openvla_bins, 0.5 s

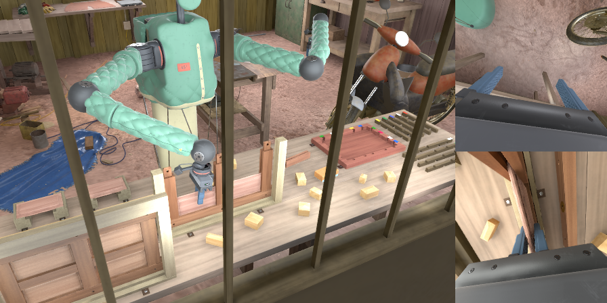R -107 180 1457, -10 87 49, -43 -48 76, 13. L 522 -558 2288, 0 84 54, 86 -27 43, 110. Base. Camera 1038, 0 -84 -54

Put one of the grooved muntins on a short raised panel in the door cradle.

128 126 127 128 128 128 66 128 128 128 128 128 128 255 128 128 128
